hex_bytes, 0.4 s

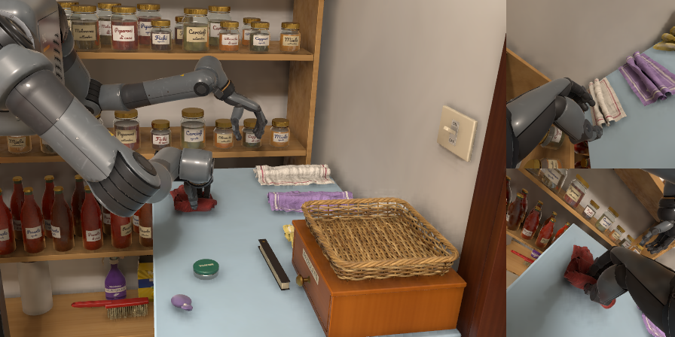R -131 604 1296, 0 97 23, -5 -23 97, 6, tips 17 39 121, 25 61 124, 6 63 124, -14 60 121. L 6 479 1520, 8 100 1, -95 8 -29, 42, tips 16 -17 123, 26 -75 125, 6 -76 125, -15 -76 121. Base. Camera 630, 1 36 93, 100 -4 0

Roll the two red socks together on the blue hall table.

7EE7B07D98237FB7FEFFF7FF8137FA8007F27F88007E27F68027F1806800800800800800800901800800800800800800800800800800800800800800800
